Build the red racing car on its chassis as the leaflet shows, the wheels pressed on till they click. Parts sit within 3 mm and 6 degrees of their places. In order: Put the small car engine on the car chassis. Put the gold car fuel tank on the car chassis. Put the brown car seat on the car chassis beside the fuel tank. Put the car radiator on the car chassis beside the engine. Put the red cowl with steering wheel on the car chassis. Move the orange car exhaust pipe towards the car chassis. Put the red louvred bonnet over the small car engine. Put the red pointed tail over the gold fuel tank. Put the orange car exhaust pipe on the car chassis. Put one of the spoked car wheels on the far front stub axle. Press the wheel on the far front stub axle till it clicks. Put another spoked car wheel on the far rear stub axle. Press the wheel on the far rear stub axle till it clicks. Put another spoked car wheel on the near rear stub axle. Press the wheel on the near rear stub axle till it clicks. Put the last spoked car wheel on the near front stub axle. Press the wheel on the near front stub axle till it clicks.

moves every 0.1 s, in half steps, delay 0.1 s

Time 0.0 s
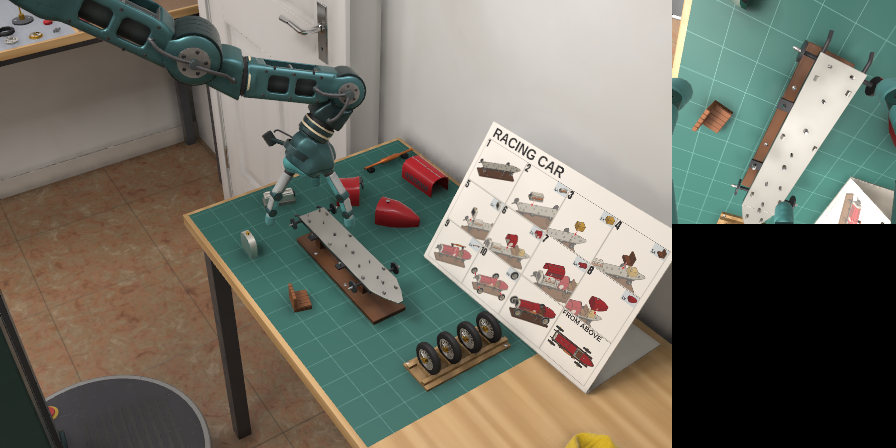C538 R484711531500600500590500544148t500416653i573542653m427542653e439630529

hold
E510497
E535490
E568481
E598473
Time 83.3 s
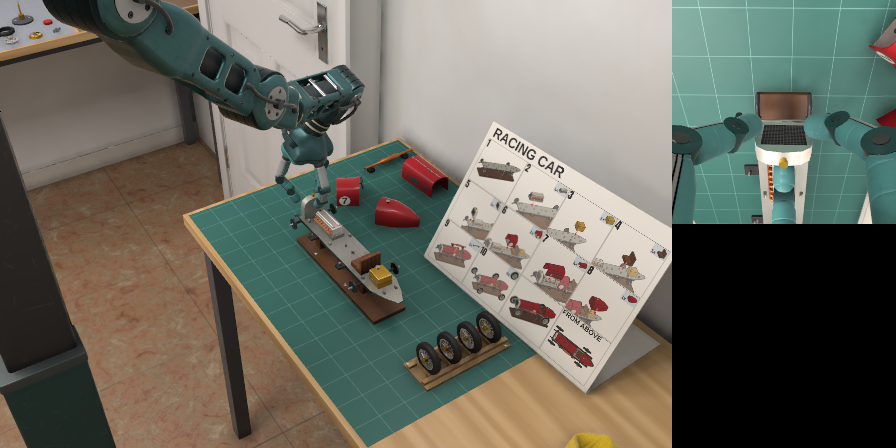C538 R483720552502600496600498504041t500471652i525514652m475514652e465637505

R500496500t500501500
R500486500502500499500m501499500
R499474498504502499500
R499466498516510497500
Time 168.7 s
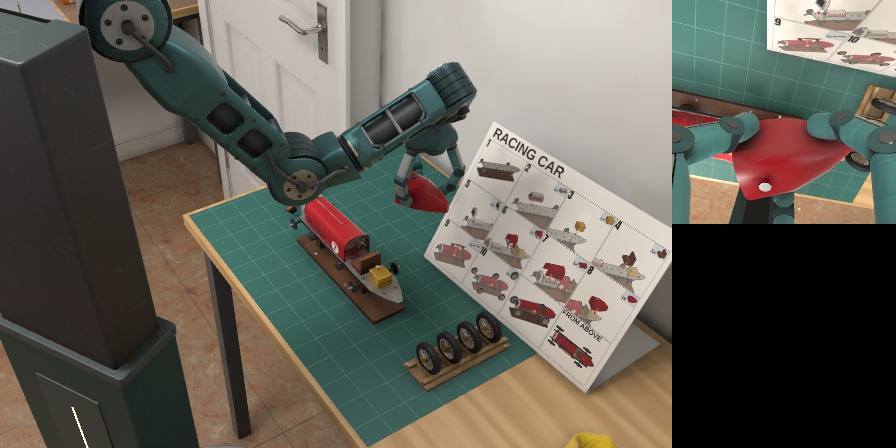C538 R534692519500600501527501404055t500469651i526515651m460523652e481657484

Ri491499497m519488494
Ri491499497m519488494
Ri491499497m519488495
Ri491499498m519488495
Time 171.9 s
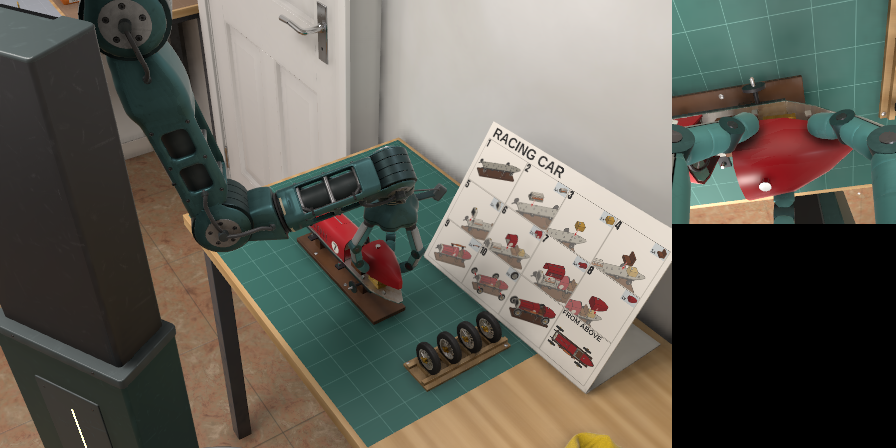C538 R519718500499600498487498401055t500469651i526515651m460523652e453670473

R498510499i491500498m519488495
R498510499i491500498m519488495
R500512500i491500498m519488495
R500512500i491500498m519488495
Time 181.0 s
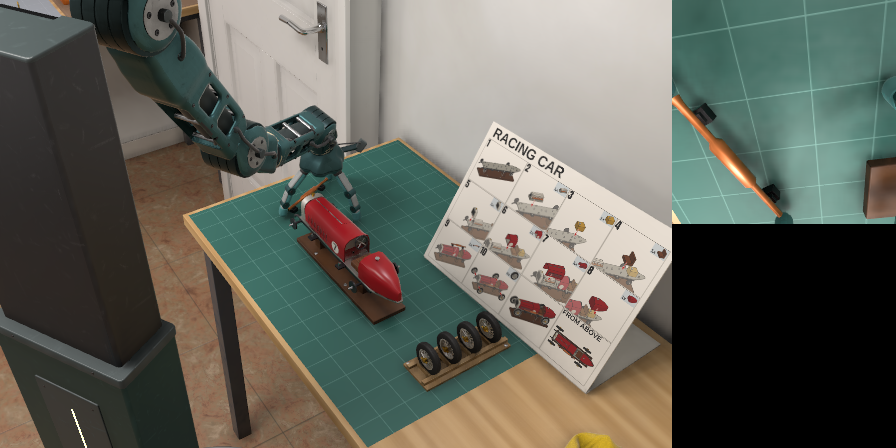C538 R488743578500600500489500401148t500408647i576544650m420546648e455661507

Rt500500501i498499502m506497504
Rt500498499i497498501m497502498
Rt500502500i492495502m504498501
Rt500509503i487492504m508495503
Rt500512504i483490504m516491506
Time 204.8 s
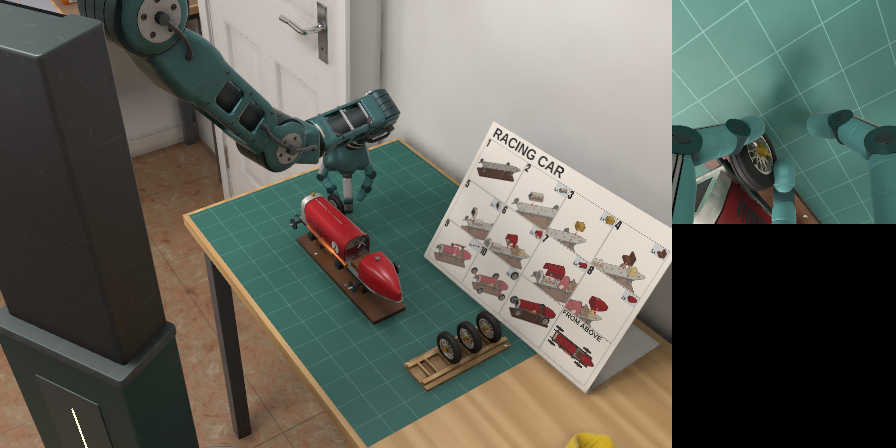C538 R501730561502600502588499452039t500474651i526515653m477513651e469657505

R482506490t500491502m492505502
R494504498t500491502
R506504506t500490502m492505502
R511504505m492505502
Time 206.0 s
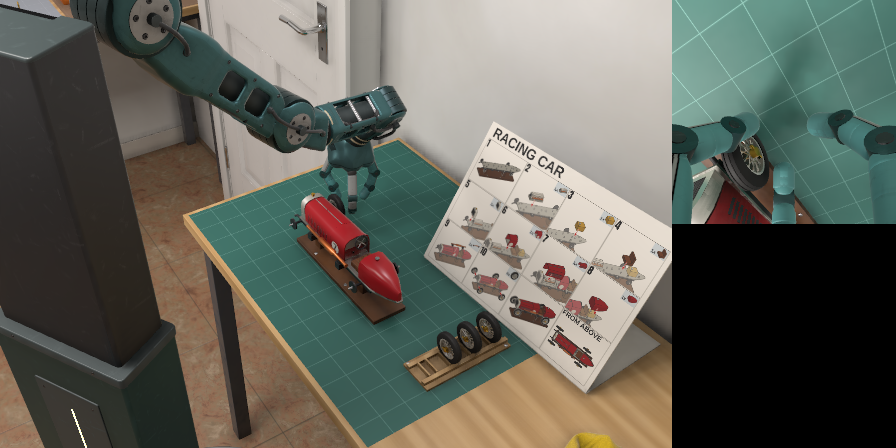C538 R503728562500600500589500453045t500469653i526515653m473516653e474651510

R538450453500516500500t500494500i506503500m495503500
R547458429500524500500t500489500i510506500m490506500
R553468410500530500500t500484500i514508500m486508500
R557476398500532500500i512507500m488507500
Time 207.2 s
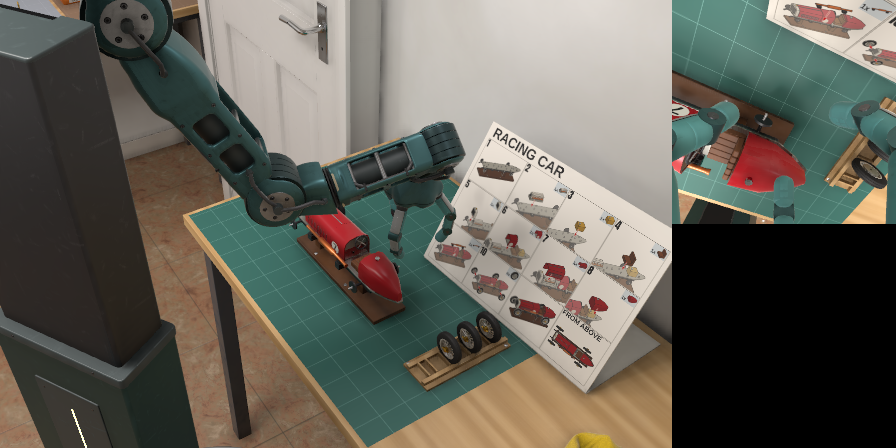C538 R531712507503600502544501410080t500452652i542524653m458524653e473663477

R526534389496528505500
R522536389497530503500
R519540393497530501500
R515540398498528499500
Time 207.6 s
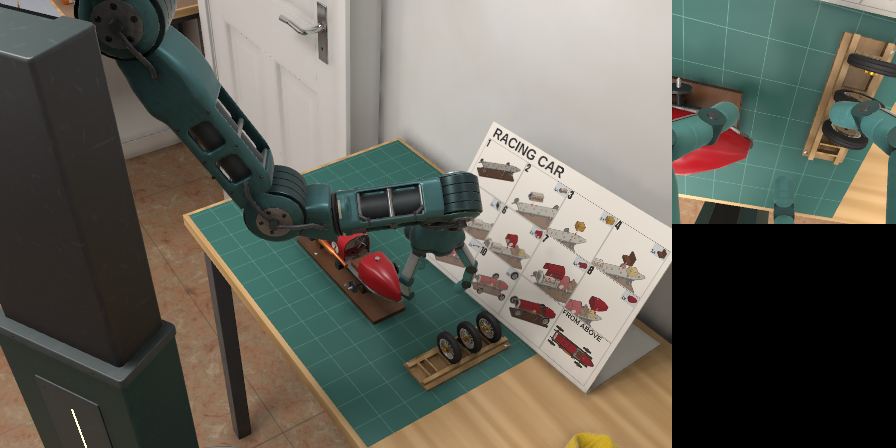C538 R537719483500600501523501403080t500452652i542524653m458524653e475662468

R511536416498524499500
R506528439500518500500
R504516466500510500500
R502506486
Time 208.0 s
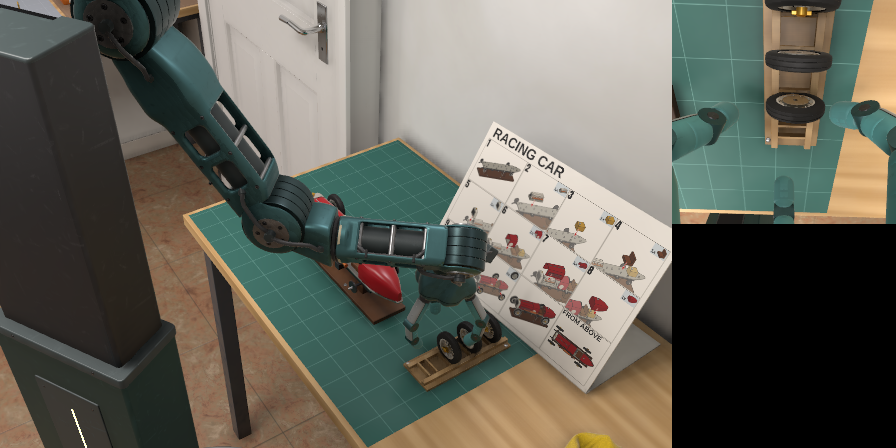C538 R539727465499600501506501400080t500452652i542524653m458524653e476661460

hold
hold
R497510501498500499500
R497520501
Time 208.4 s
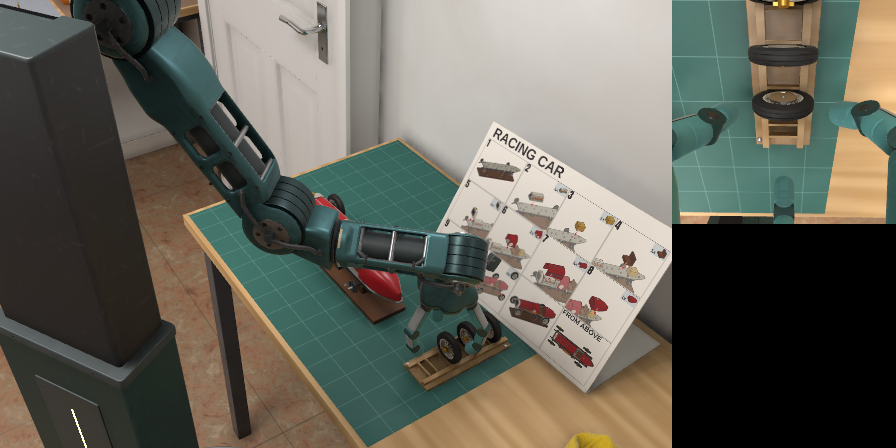C538 R539727463500600500504500400080t500452652i542524653m458524653e477661460

R497530501
R499534502498500499500
R499530502
R500520500
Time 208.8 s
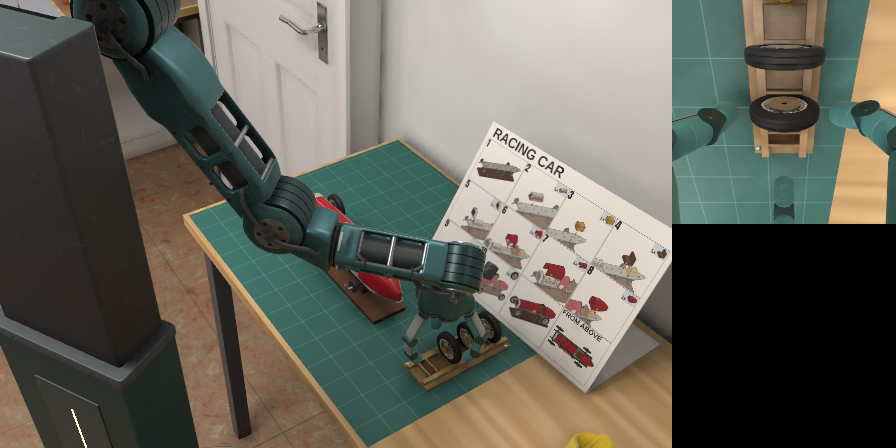C538 R539733463500600499504499400080t500452652i542524653m458524653e477661460

R500510500
hold
hold
hold
Rt500506500i495497500m505497500
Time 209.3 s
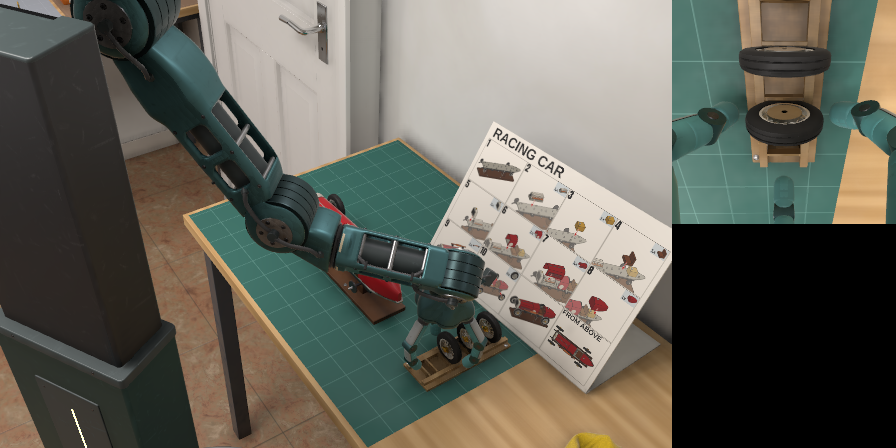C538 R539736463500600499504499400080t500452652i542524653m458524653e478660460

Rt500511500i490494500m510494500
Rt500512500i490494500m511494500
Rt500512500i489494500m511494500
Rt500505499i493496498m506497498
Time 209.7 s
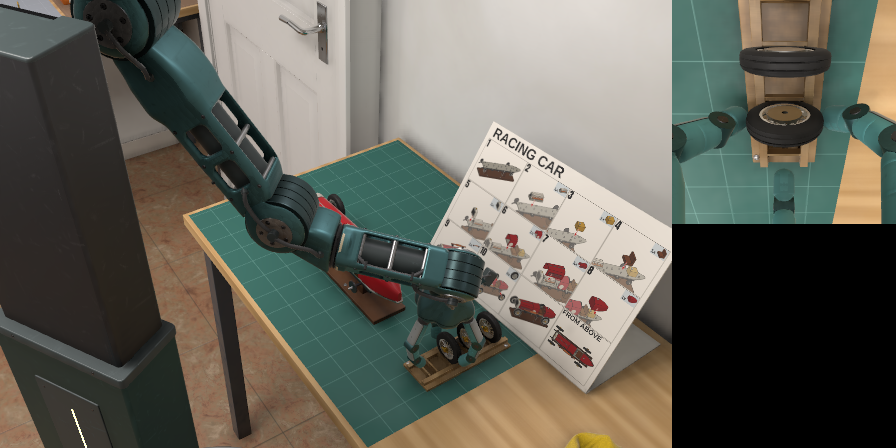C538 R539736463500600499504499400063t500460653i536521653m467519653e478660460

Rt500516495i479488493m517490493
Rt500526489i467481484m527485485
Rt500529488i464479482m526485485
R498494499t500532487i462478480m519489489
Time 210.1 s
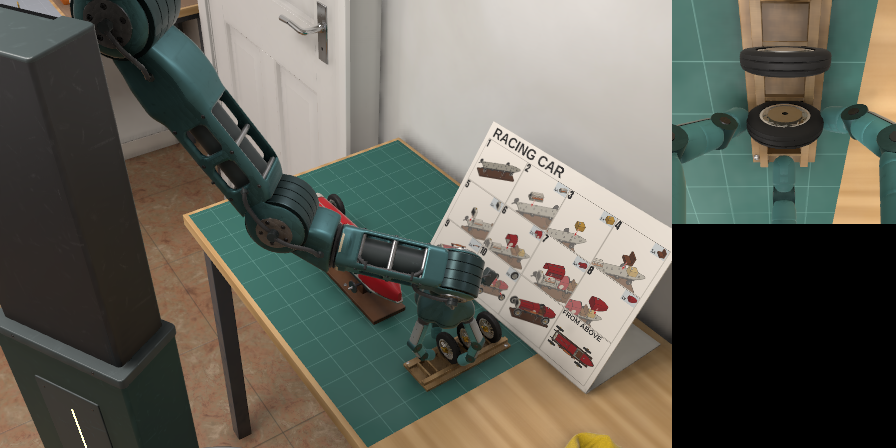C538 R539736463500600499504499400045t500462652i535520652m488507644e478660460

R498484499t500531488m507496498
R500476500i462478481m501500503
R500474500
R500480500
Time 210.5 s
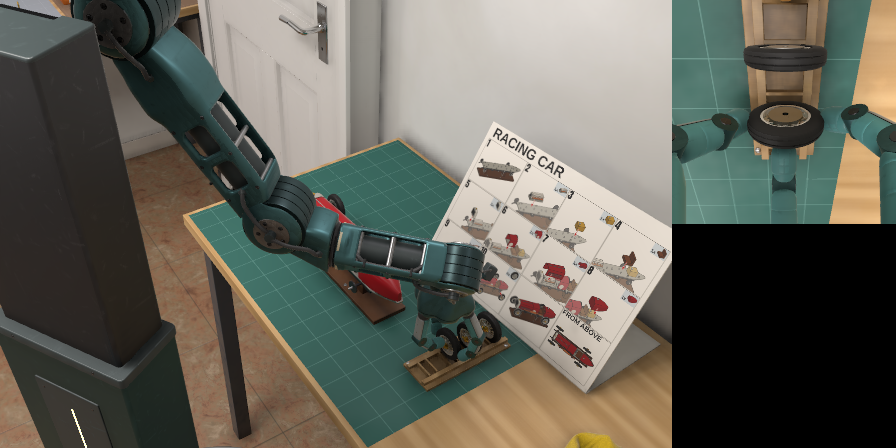C538 R539732463500600499504499400036t500463652i535520652m499501640e477661460

R500490500m500500499
hold
hold
R502486501
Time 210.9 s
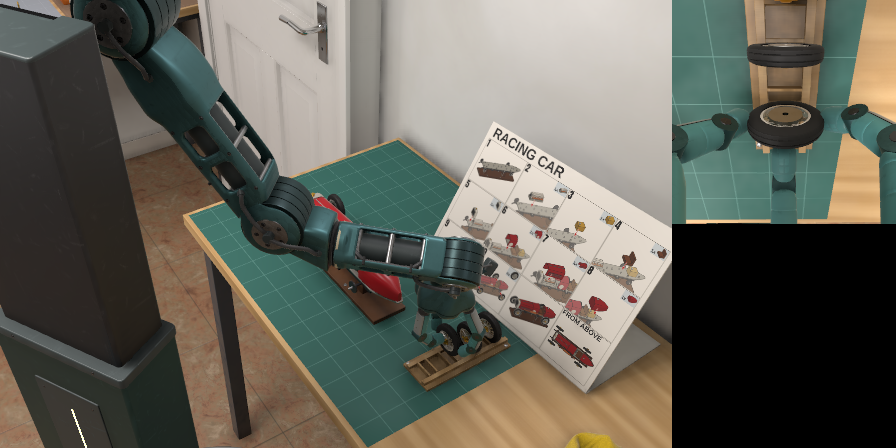C538 R539731463500600499504499400036t500463652i535520652m498501640e476661460

R504470501499496497500
R506456508496484492500
R510450514492470485500
R518454522489452474500
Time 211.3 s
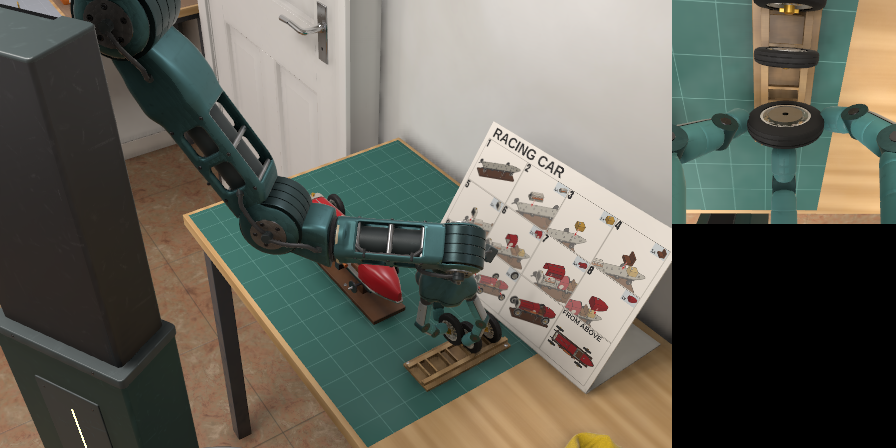C538 R540724464504600497512497401036t500463652i535520652m498501639e475662461

R522466532488438465500
R524480539485428462500
R522490543485424462500
R519498546486420464500
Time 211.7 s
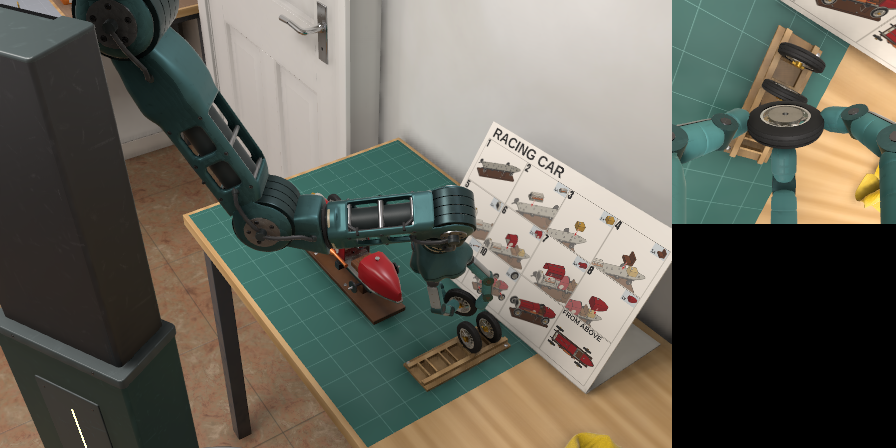C538 R545717471531595496552479417036t500463652i535520652m498501639e472664465

R516504549487418469500
R514506550487416473500
R509506553491416476500
R504506554491414481500
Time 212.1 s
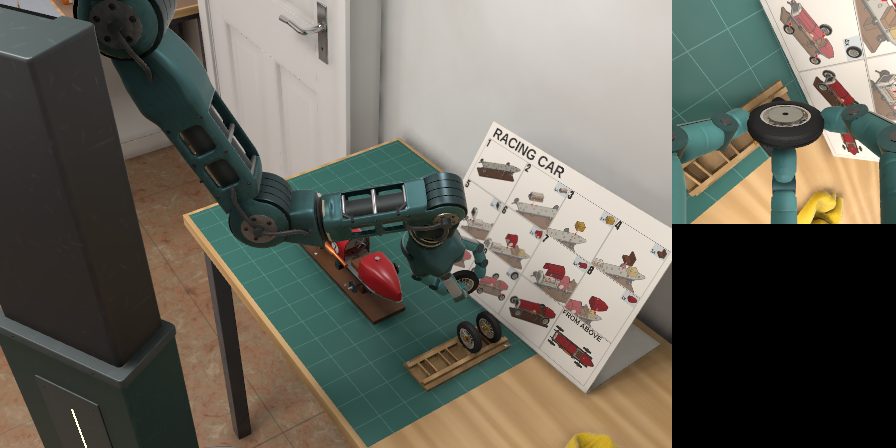C538 R549718482550586512583458463036t500463652i535520652m498501639e469665469

R500506554491412482500i461479481m500500501
R495506555493412487500i461479481
R490506553494412492500i461479480
R486504552494412498500i461479481
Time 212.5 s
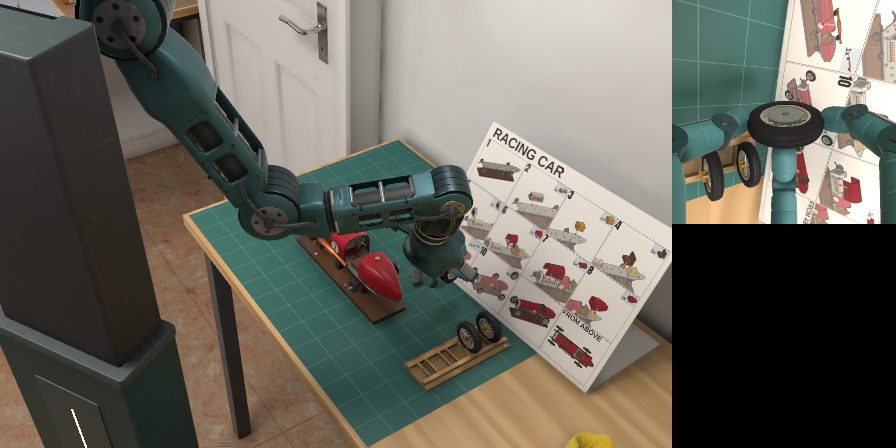C538 R549719494542582539583448520036t500463652i535520652m498501640e472664471

R483506549493412502500i461479480m500500499
R479504546495410503500i461479480
R477506541498410506500i461479480
R474508536498412508500i461479480
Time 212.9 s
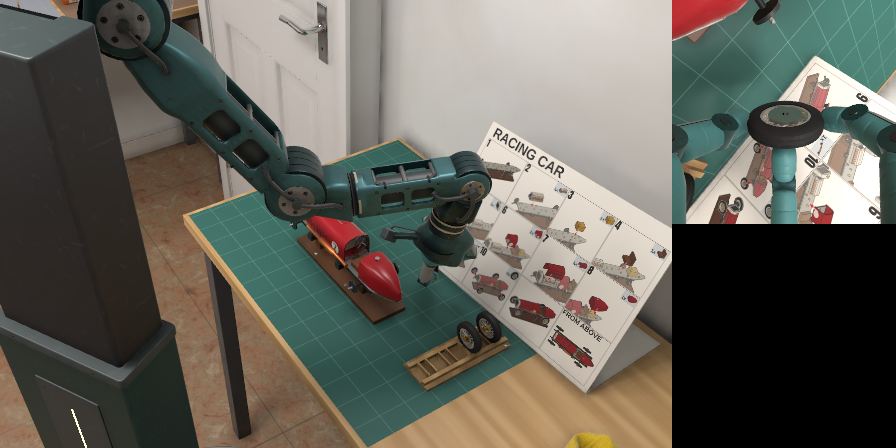C538 R544720505510584553553450568036t500463652i535520652m498501639e481658476

R473510533498420508500i461479481m500500501
R472516529498434506500i461479481
R474522523498452506500i461479480
R473530519499472504500i461480481
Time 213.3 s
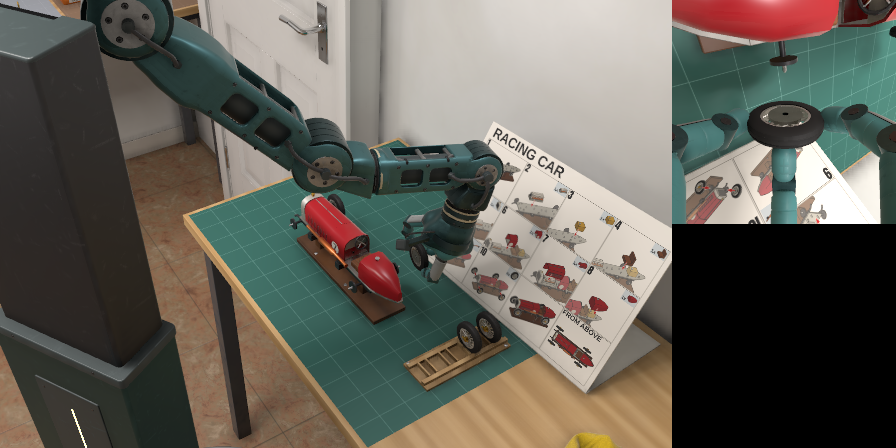C538 R537723511477584549512453587036t500463652i535520652m498501640e490651482

R476532516i461480480m500500499
R482528511500498500500i461480480
R489518507i461480480
R495508503i461480480
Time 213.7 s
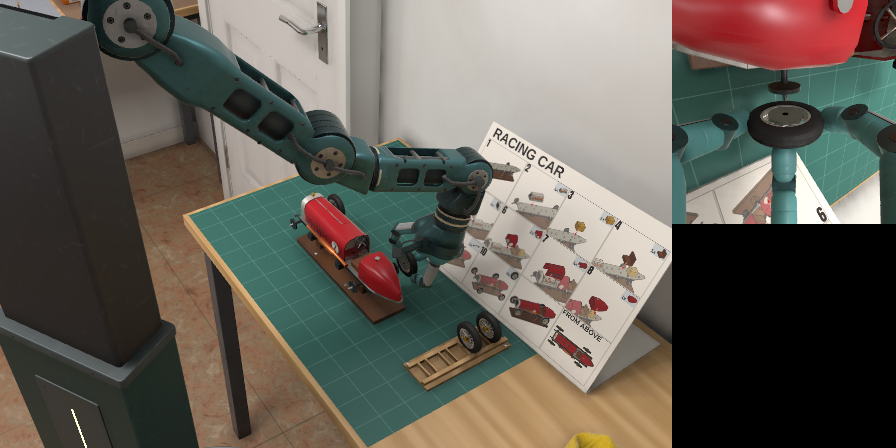C538 R533729514472584546505453588036t500463652i535520652m498501639e491649486

R497504501i461480481m500500501
Ri461480481
Ri461480480
R500500500501500498500i461480481
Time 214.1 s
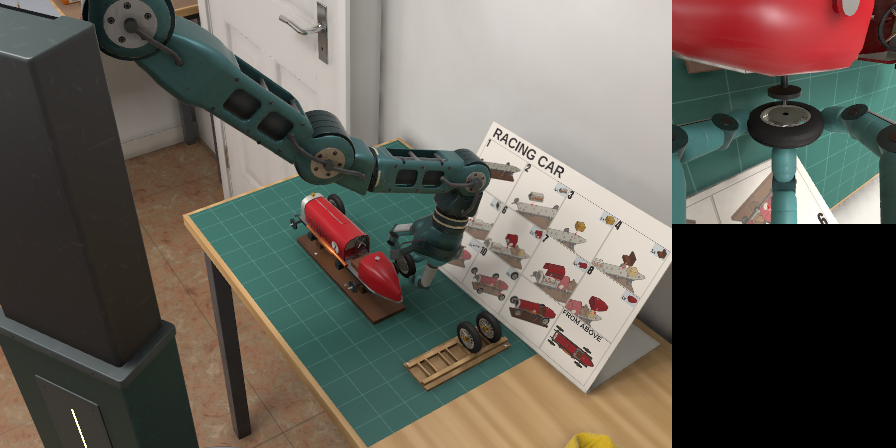C538 R532730514472584547506453588036t500463652i535520652m498501640e491649486

R497500497i461480480m500500499
R492500493i461480480
R492498493501500498500i461480480
R491500495i461480480
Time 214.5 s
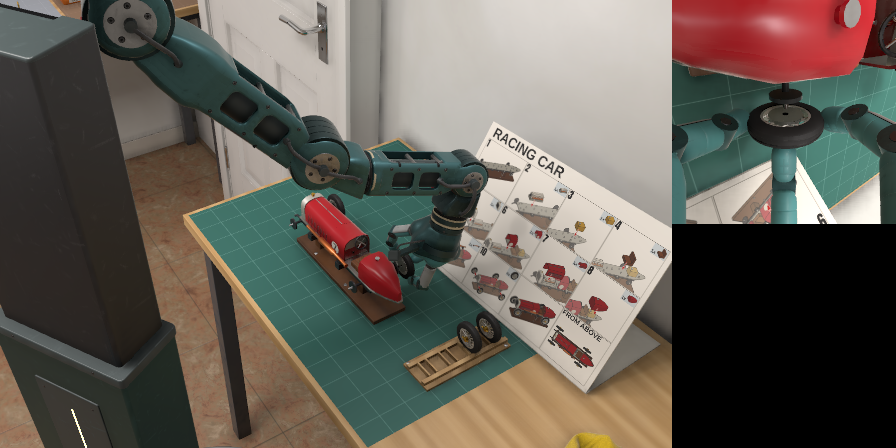C538 R531730514473584547505453588036t500463652i535520652m498501639e489651485

R495500496i461480481m500500501
R495500496i460480481
R495500496i460480480
R495500496i460480480
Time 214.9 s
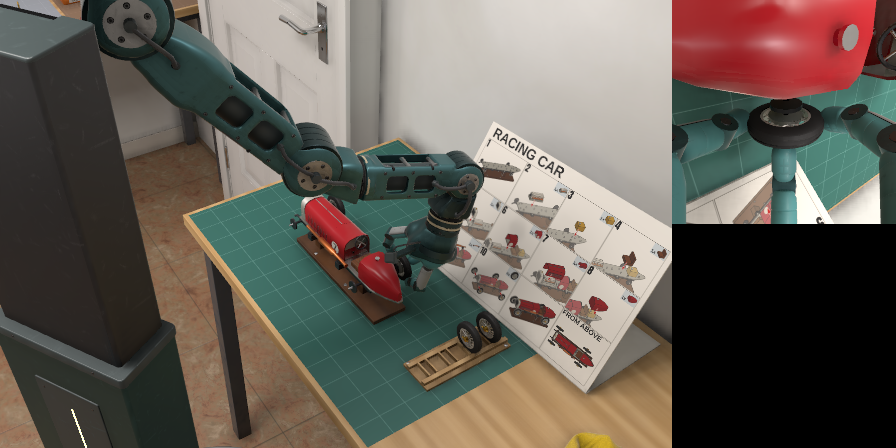C538 R530730513473584547505453588036t500463652i535520652m498501640e486653484

R494500498i460480480m500500499
R496500499i460480480
Ri460480480
Ri460480480
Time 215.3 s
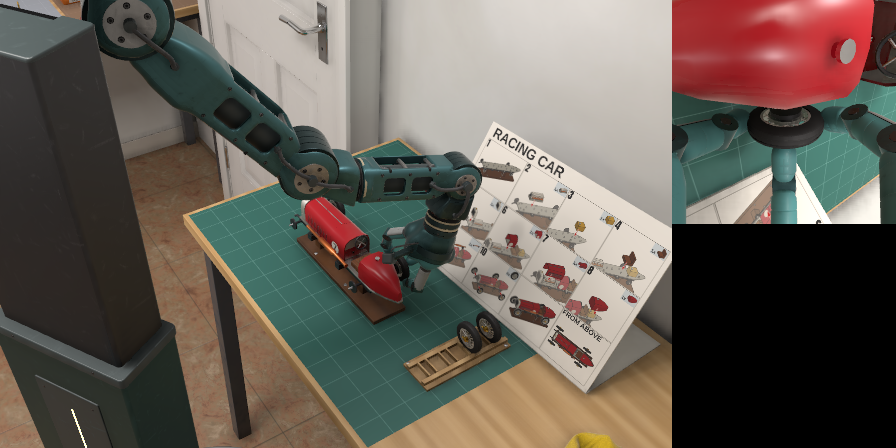C538 R529730512473584547505453588036t500463652i535520652m498501639e485655484

Rt500527490i464482483
Rt500513497i482491495
Rt500499500i500500501
Ri501500500m499501500
Rt500499500i501501500m498501501
Rt500499500m497502501
Rt500497500i502501500m496502501
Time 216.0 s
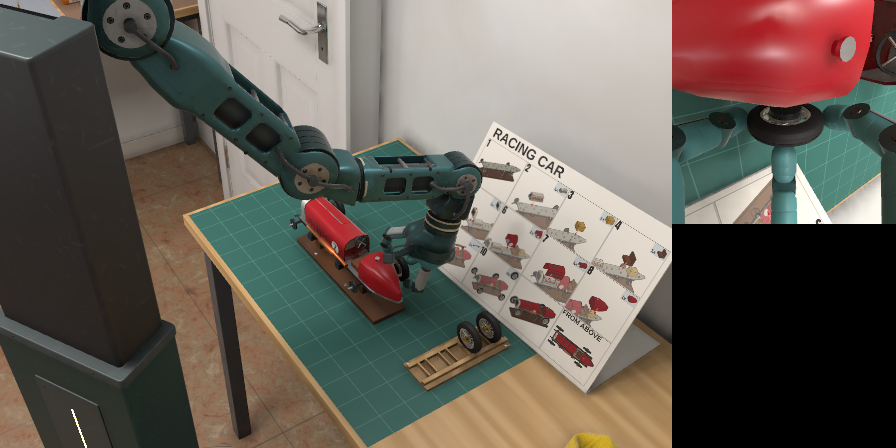C538 R529730512473584547505453588041t500460652i537521653m498501639e485654484

Rt500490500i508504499m480512508
Rt500486500i511506499m469518511
Rt500492500i507504499m469518510
Rt500499500i502501500m478513506
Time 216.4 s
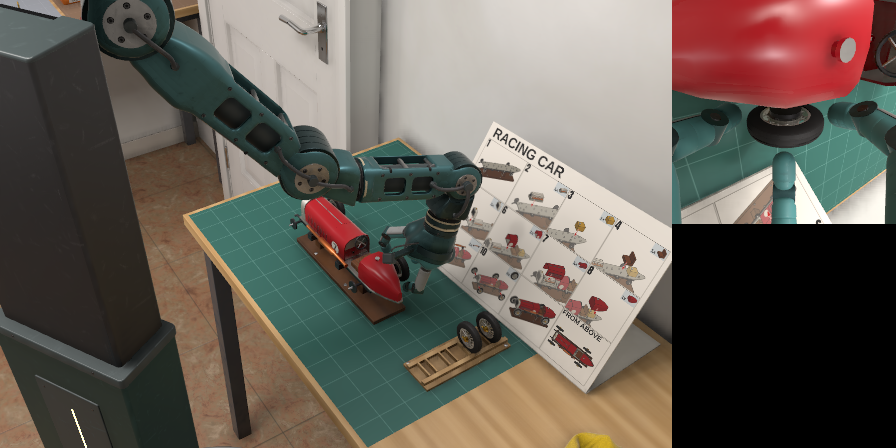C538 R529730512473584547505453588063t500451652i543525653m482510647e485655484

Rt500504500i497498500m488507502
Ri496498500
R510500507498498499500m497502500
R524500518496496499500t500501500i499499500m501500500
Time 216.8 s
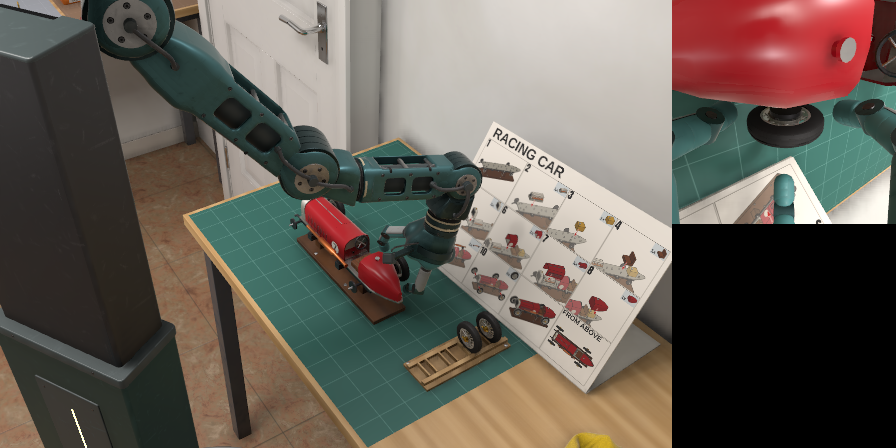C538 R529730512473584547505453588081t500451652i544525652m460523652e485655484

R522500517t500506500i495497500m506496500
R510500509t500512500i490495500m510494500
Rt500512500i490494500m510494500
Rt500512500i490494500m510494500
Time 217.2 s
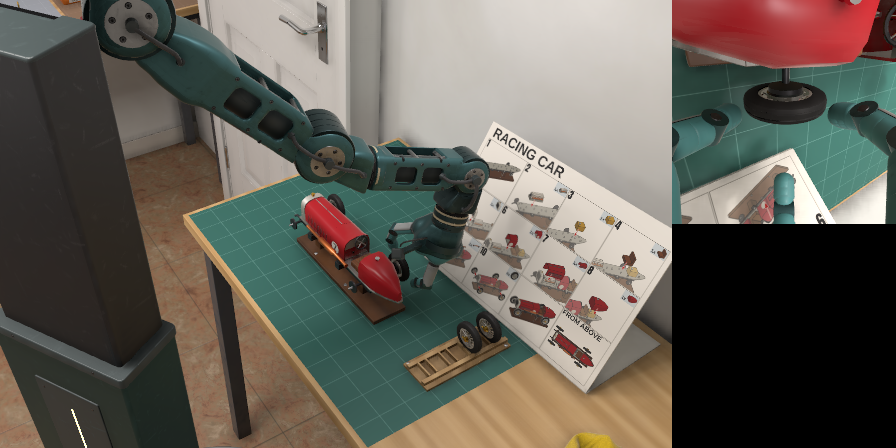C538 R533731515473585545503454589070t500457653i539523652m464521652e490649487

Rt500505500i491495500m504498500
R500500500t500505500i496498500m504498500
Rt500503500i496498500
Rt500506498i495497498m507496498
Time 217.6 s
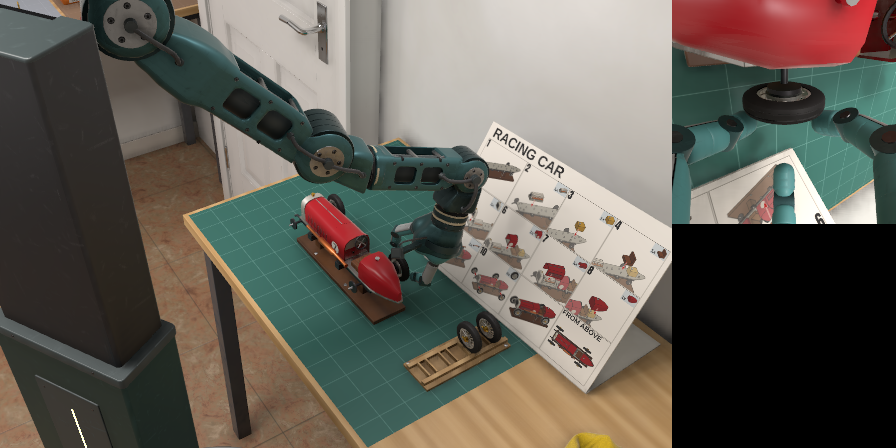C538 R533730515473585545503454589049t500467653i529516652m472516652e490649487

Rt500501500i499500500m500500501
Ri499500500m499500500
R493500496m498501501
R484500491
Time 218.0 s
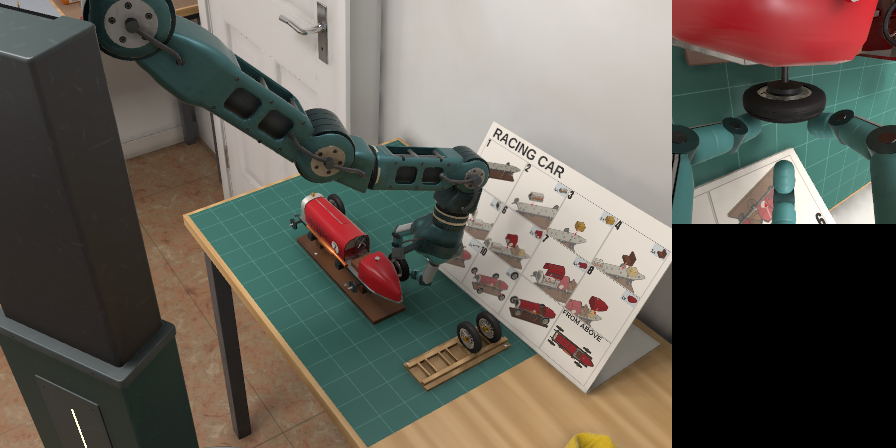C538 R533730515473585545503454589043t500470652i526515652m474515652e490649487

R478500485
R474500483
R467502479499498504500
R458504474i501501501
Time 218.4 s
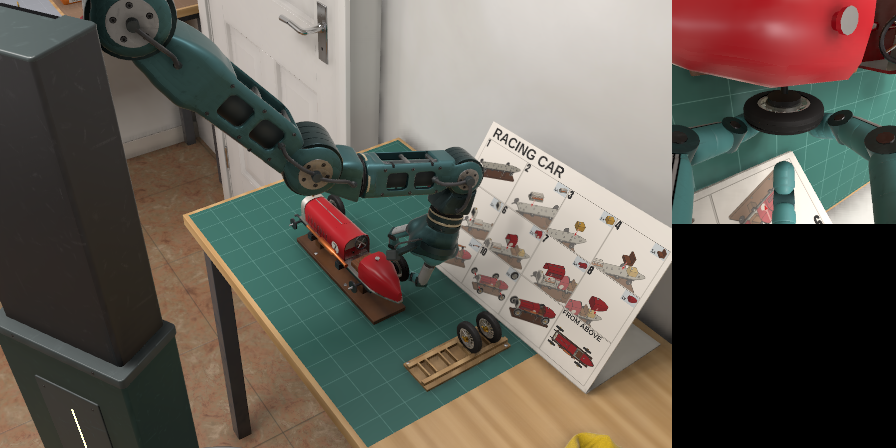C538 R531730514475585546503453588043t500470652i525515652m474515652e485654485

R458504474i502501501
hold
R468504482498498508500
R482504490i503502501
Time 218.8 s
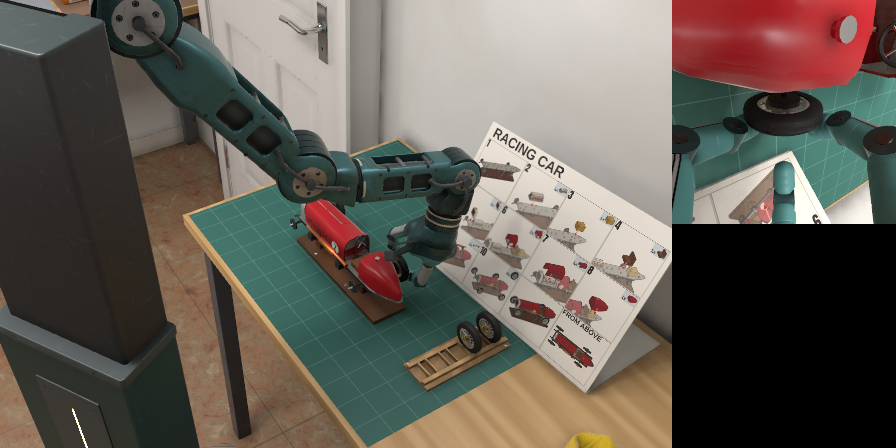C538 R531730514475585546502453588042t500470652i525514652m474515652e482656484

R494504498t500498500
R505504506i503502501
R508502507i503502501
hold
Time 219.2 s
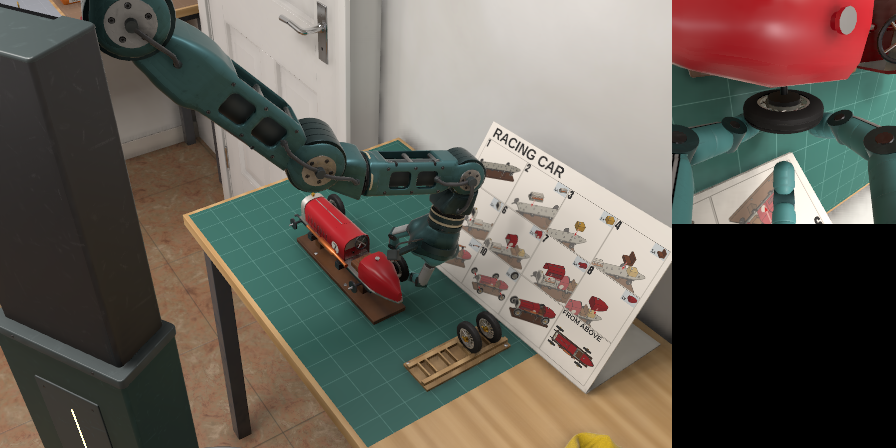C538 R531730514472585545503454589044t500470652i526515653m474515652e488651486

Rt500501500
Rt500501500i499499499
hold
hold
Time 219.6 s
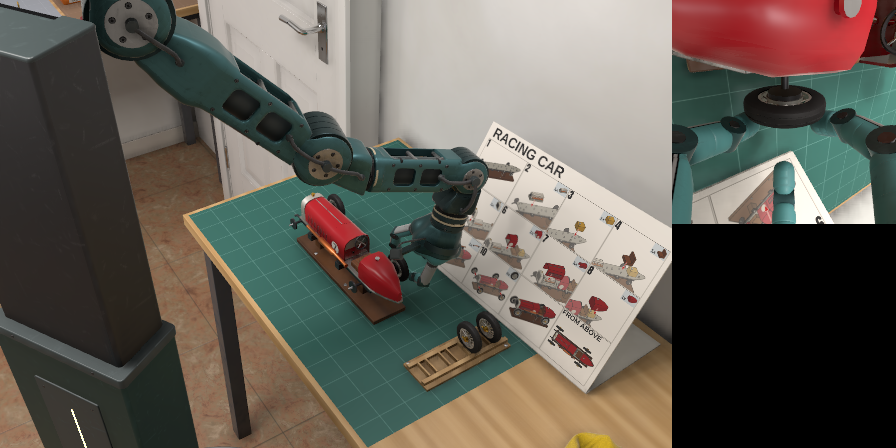C538 R532731515472585545503454589046t500469652i528516653m474515652e490650486

R508490496
R514478488501498498500
R522462475499490491500
R523454459496480484500t500497500i502501500m497502500
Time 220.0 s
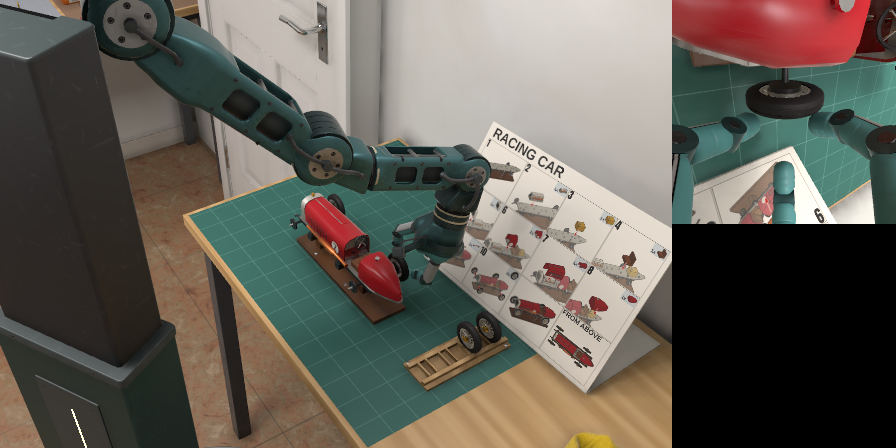C538 R534728514473585545502454589044t500470652i527515652m474515652e490650486

R524452443493464475500t500491500i507504500m492504500
R522458429489450467500t500486500i512507500m488507500
R520474422482442463500t500485500i513508500m487508500
R519490418476440463500
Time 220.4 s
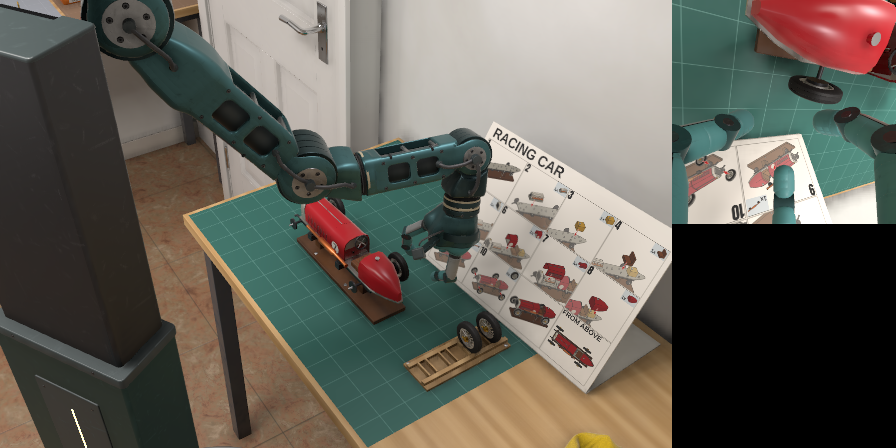C538 R539719502478591534473460588059t500462652i532519652m468519653e483656482

R519506420469440465500
R518516422464440466500
R517526426461444469500
R515530431460450473500
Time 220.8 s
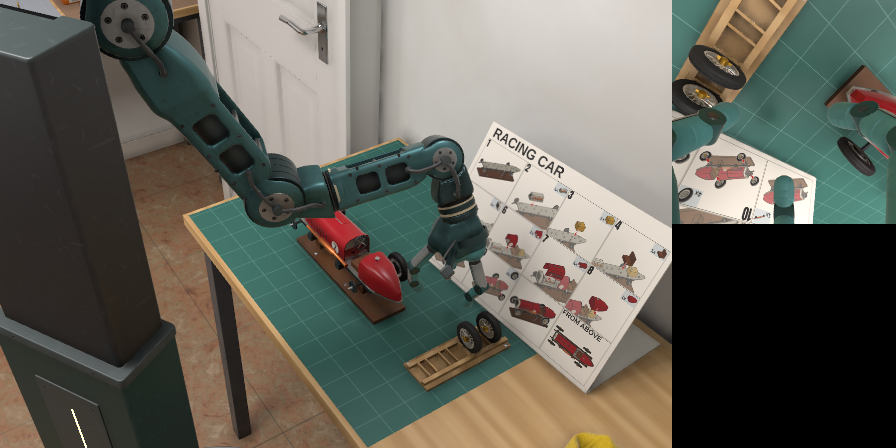C538 R543719484493600507430490571079t500452652i541524652m459524653e471664478

R512528449467462479500
R508522467478474485500
R505514483488486492500
hold
